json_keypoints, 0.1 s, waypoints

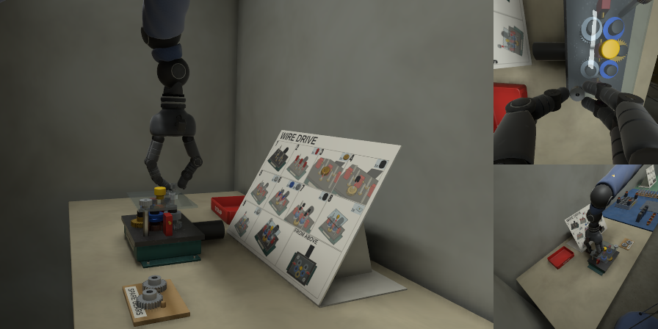R 619 -60 136, 0 0 -100, -100 10 0, 20, tips 0 -22 176, 15 20 178, -15 21 178. Camera 341 -1029 323, 44 89 -14, 90 -44 3
{"arm": {"points": [618.8, -59.6, 256.4, 639.1, -61.7, 136.5, 599.1, -57.7, 136.4], "thumb": [0.0, -22.0, 176.3], "index": [15.2, 20.3, 177.7], "middle": [-15.2, 21.1, 177.8]}}

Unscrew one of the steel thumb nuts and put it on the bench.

{"arm": {"points": [618.7, -60.1, 256.2, 633.8, -73.2, 136.2, 603.7, -47.7, 136.1], "thumb": [0.0, -21.9, 176.2], "index": [15.2, 20.1, 177.6], "middle": [-15.2, 20.9, 177.8]}}
